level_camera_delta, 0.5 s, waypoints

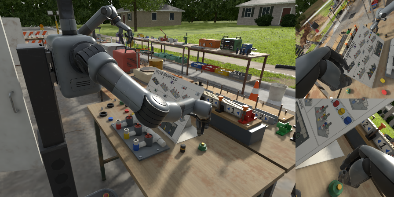R 287 572 866, 0 100 -1, 44 1 90, 11, tips 17 32 124, 25 60 124, 6 58 125, -13 41 60. L -154 133 1323, -1 100 0, -99 -1 15, 19, tips 17 -29 124, 25 -65 124, 6 -65 125, -13 -40 67. Base. Camera 665, 0 39 92, 100 0 0

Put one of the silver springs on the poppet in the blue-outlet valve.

R339477450500467501489t500505499i500500500m500496499r500500501 L500500500500500500501t500500500i500499500m500500500r500500499 B500500500
